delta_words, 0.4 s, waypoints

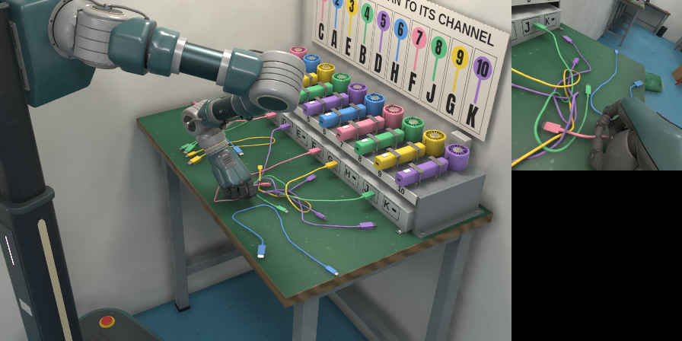R -25 888 1233, 19 97 17, 49 5 -87, 0, tips 18 41 105, 21 51 106, 7 45 62, -10 42 56, -22 42 51. Base. Camera 892, 0 55 83, 100 0 0

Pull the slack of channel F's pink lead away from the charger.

R left 20 near 10 tipleft 1t501507496i501492496m500500500r500502499l501500500 B500500499
